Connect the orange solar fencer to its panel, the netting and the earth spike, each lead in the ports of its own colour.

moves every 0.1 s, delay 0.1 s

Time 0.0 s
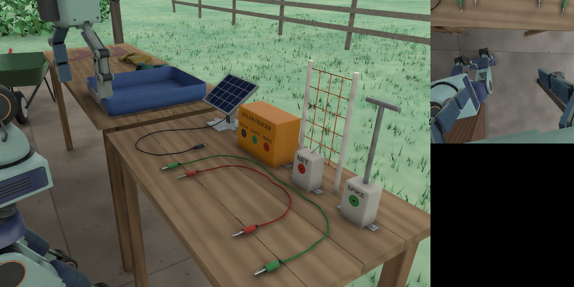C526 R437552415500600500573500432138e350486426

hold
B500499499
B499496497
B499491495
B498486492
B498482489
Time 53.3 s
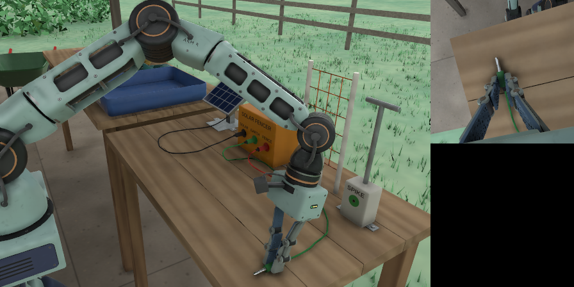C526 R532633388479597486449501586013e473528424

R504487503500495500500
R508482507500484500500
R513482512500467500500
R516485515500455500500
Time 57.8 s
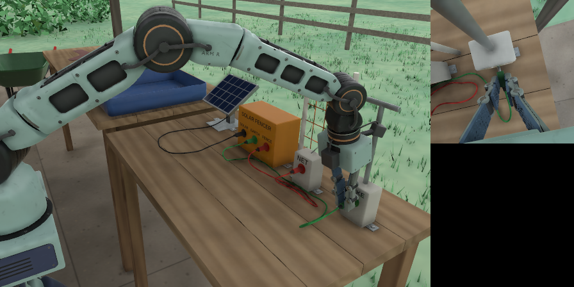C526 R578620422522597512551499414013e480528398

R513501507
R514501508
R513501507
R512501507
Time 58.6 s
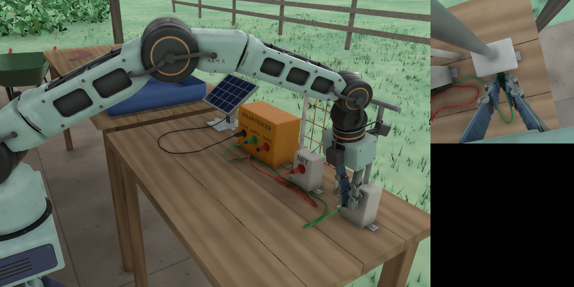C526 R580620423522597512551499414013e482530399

R498500499
R499500499
R499500499
hold
R499500499500500500528
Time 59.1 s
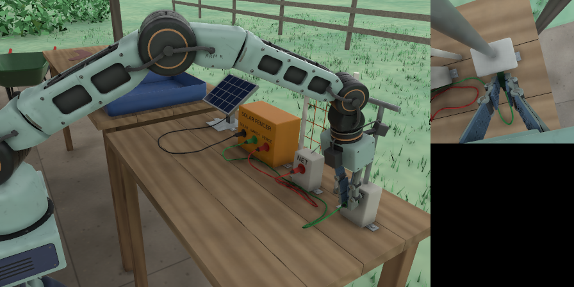C526 R580620423524596512551499414013e481528399

hold
hold
hold
hold
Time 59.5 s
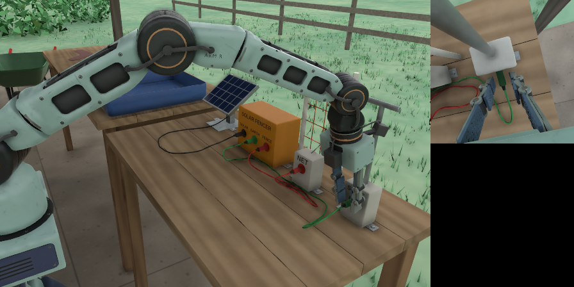C526 R580620423524596512550499414042e481528399

hold
R499499500
R496491498
R492481495
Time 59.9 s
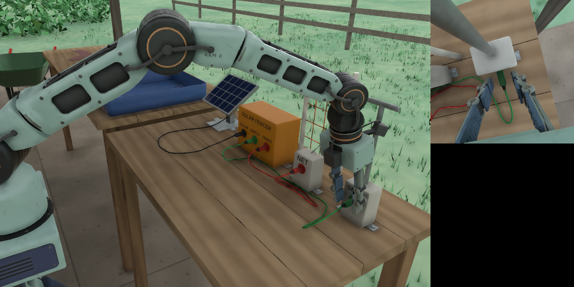C526 R579618423524596512551499414042e480527398

R484467490
R477458486
R472454483
R470456482
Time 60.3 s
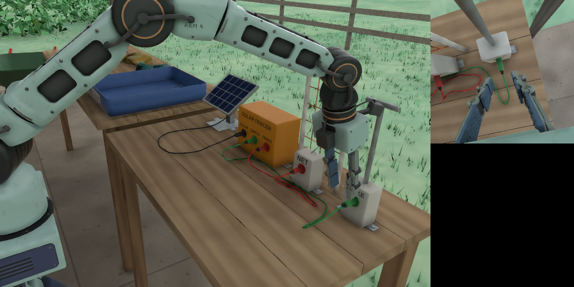C526 R571604418525596512550498414042e473516396

R471462483
R475469485
R484481490
R491489494
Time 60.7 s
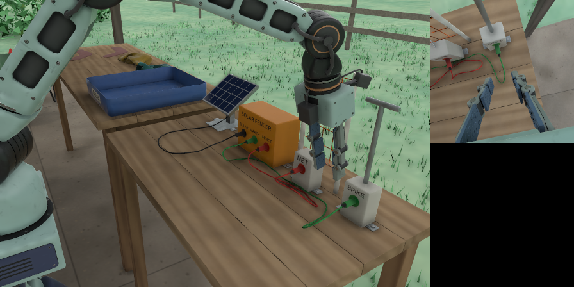C526 R559588411525596513550498414042e458501391

R495496498
R498498500
hold
R501500500
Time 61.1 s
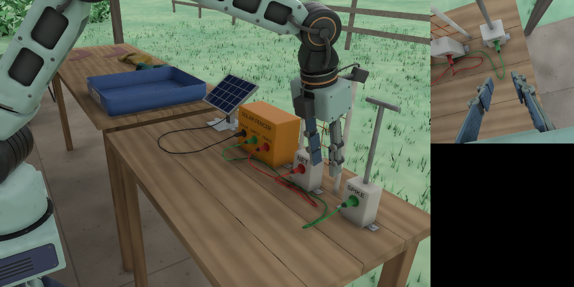C526 R558587410524596512550499414042e457500391

hold
hold
hold
hold
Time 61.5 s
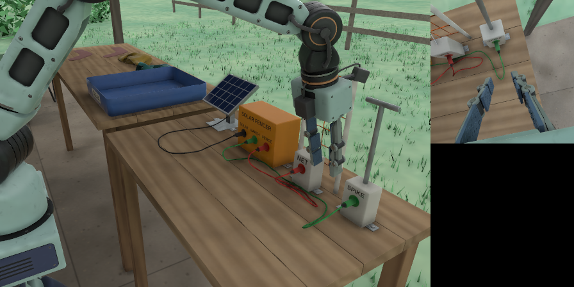C526 R558587410524596512550499414042e457500391

hold
hold
hold
hold
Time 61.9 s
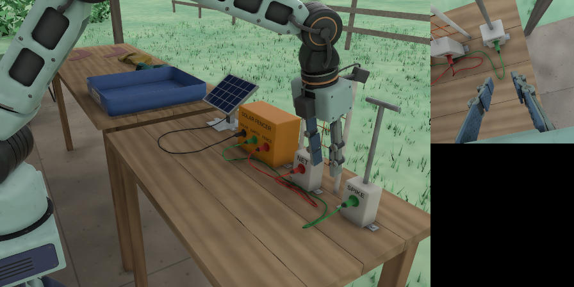C526 R558587410524596512550499414042e457500391

done
